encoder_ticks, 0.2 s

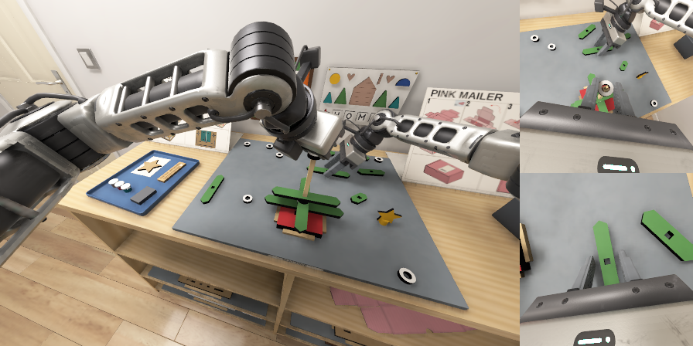R joints 88 39 -101 55 -57 64 -65, 603 -232 29, 15 48 -86, 95 -30 0, 42. L joints 91 14 -72 113 -118 79 54, 417 -104 223, 50 -50 -70, -71 -71 0, 27. Torso joints 367. Base. Head 1 39. Camera 125 1 401, 77 1 -63, 1 -100 0
3053,2487,901,2678,1403,2780,1309,42,3087,2206,1233,3333,705,2950,2659,27,367,0,0,2048,2056,2495

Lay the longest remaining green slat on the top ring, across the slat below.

3052,2486,901,2676,1403,2781,1308,8,3037,2217,1188,3358,639,2922,2677,0,367,0,0,2048,2057,2495
